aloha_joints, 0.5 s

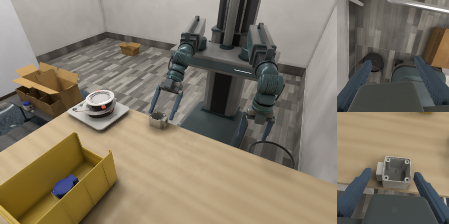R joints -16 36 29 -16 -42 20, 679 -32 782, 76 3 -65, 5 -100 0, 80. L joints 15 29 73 0 -90 0, 536 301 697, 0 0 -100, 26 -97 0, 80. Torso joints 447. Camera 1187 304 1262, -68 -40 -61, -50 86 -1
[0.264, 0.029, 0.073, 0.003, -1.567, -0.002, 1.00, -0.282, 0.036, 0.029, -0.271, -0.733, 0.352, 1.00, 0.447]

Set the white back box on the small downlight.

[0.264, 0.029, 0.073, 0.003, -1.567, -0.002, 1.00, -0.264, 0.053, 0.047, -0.210, -0.820, 0.293, 1.00, 0.447]
